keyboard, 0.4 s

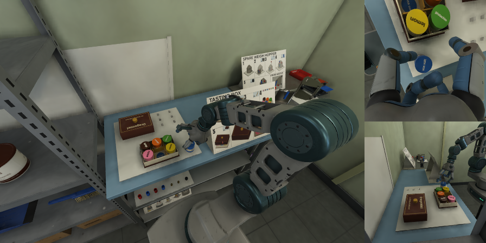R 45 595 446, -28 94 20, 59 0 80, 59, tips 0 -39 157, 83 0 158, 0 39 157, 24 0 98. Base. Camera 672, 0 71 70, 100 -1 0

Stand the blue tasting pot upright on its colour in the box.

> f16
